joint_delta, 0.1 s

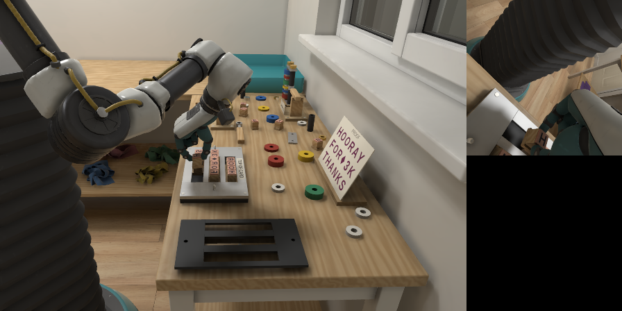R joints 2 37 106 72 -106 -118, 338 -318 77, 27 8 -96, -65 75 -12, 8, tips 15 30 124, 16 62 125, 7 44 62, -10 42 56, -22 42 51. Torso joints 417. Base. Camera -200 -847 473, 70 54 -46, 62 -78 2

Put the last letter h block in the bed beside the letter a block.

R498484485479503483492t501513496i502487496m500500500r500500500l501499500 B500500500
